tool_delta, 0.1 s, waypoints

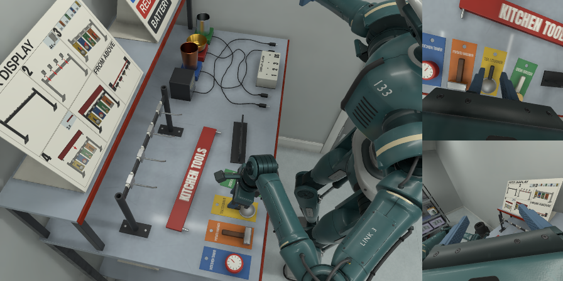R 160 384 687, -75 7 -65, -66 0 76, 110. L 69 885 421, -27 96 6, 20 0 98, 34. Base. Camera 954, 0 81 58, 100 0 0

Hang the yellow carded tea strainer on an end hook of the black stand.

R500500500 L493500531500500500499 B500500500
